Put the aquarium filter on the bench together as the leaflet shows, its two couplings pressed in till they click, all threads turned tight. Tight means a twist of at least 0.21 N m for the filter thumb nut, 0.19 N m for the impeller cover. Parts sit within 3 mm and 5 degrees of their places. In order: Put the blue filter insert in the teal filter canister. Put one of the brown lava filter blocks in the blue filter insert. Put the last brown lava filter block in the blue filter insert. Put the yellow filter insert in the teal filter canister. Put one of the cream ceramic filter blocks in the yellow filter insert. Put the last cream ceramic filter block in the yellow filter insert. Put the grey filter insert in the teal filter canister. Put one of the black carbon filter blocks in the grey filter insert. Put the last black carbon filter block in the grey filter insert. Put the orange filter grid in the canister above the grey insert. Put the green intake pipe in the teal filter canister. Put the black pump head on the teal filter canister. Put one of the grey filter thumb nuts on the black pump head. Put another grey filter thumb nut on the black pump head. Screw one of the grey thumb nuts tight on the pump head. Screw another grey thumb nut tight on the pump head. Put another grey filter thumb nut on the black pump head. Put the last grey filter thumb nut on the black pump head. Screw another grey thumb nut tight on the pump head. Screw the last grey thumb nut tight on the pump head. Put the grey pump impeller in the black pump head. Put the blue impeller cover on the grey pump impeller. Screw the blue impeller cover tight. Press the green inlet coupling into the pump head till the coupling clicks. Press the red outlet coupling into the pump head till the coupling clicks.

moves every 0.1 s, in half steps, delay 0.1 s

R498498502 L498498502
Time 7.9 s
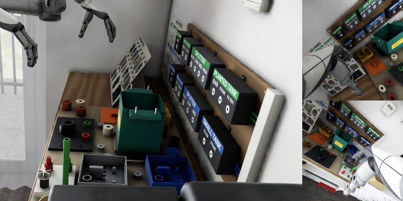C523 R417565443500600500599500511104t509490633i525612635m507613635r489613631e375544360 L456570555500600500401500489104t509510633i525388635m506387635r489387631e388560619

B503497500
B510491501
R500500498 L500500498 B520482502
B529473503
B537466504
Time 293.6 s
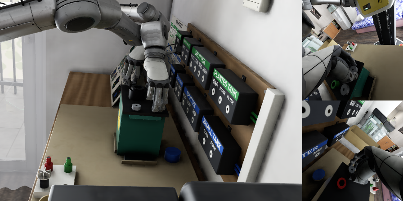C523 R521596466500600500518500402018t516533633i526568635m506567634r489546560e461522426 L499596512500600500550500587019t516468634i526434634m507431635r489453560e440548576

R498496500500498500500t500499500m501501500 Lt500499500
R498496500500494500500 L498498498500496500500t500500499m500499500
R500496498500476500500i500500499m500501499 L498496498500476500500i500499500m500499500e490488514
R500494498502446500500t500499500i500501500m500501499 L498494498502446500500t500501500i500498500m500498500
R498492498502418500500t500498500i500503500m500503500e494474434 L498492498502418498500t500502500i500498500m500498500
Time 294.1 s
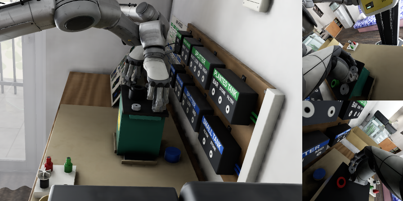C523 R522596467500600499526500403023t515531634i526570635m507570635r489546560e461521424 L499596512500600500542500591023t515470634i526432635m507429635r489453560e438546578

R496496498502400500500t500497500m500502500e493478414 L498494498500400498500i500498500
R494498498500398498500t500499500i500501500m500501500 L496496498498398498500i500499500m500499500r500501501
R496498496502404500500i500501500r500499503 L498498498498404498500r500502503
R498500496502410500500t500499500r500499506e493508410 L500498498498408498500
R500500496502414500500r500499506 L498498498498414496500i500499500r500501503
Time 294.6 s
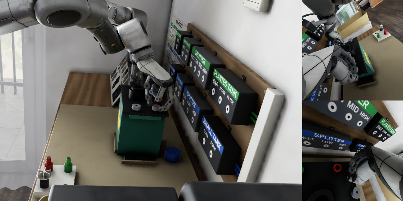C523 R521595467500600499591500458028t515529634i526573635m507573635r489546561e459516401 L499596512499600501458498591027t515472634i526429635m507427635r489454561e424535591

R498500496504416500500m500501501r500499505 L496498496498418496500r500501504
R498498498504414502500i499500500r500498504e488522428 L496498496500414498500i500498501m500499500r500501505e506504494
R498500498502404502500r500499504 L498498498500404498500r500501505
R498500496502402500500 L500498498500400496500r500501504
R500496496504412500500 L500498498500410498500t500501501e542490451
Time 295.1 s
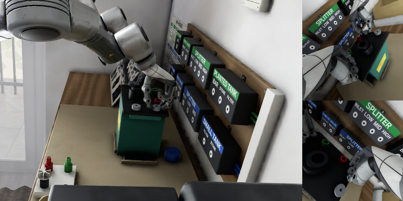C523 R521595467499600498591501540029t515528634i526573635m507574635r489543570e456519381 L499596512499600500404499529029t515472634i526427636m507426635r489456568e422529591

R500496498504420500500 L498498498502420498500
R500496500504420500500e525580481 L498498500502420498500r500500501
R498500500502416502500e539632483 L500498500502414500500
R498500496500412502500t500500501e544634511 L500498498504410502500
R498500496500404502500 L500496498504402500500
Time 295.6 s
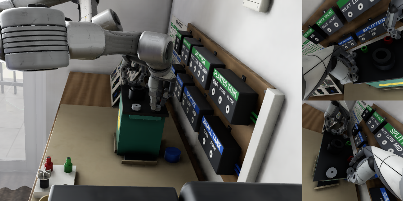C523 R521595467501600499534501594030t515527634i525573635m507574636r489544571e460535374 L499596512500600498414499450030t515473635i526427636m507426635r489457571e433526577

R496500500500394504500 L498496500504394500500e543490405
R494502504500396504500 L496498500502398502500e531468393
R494504504500408504500 L494502500502410502500e517452392
R494502502500444504500 L496498500504444500500e508466424
R492500502500480502500
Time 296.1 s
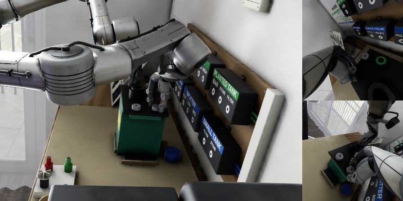C523 R522596466501600500446500584030t515527635i525573635m507574636r489544571e469550395 L499597512500600499488499401030t515473635i526427636m507426635r489457571e441518552

R494498502498496500500 L496496500502496500500
hold
R496498502
hold
Rt501503500i500499500m500498500 L498498500t500497500i500502500m500501500
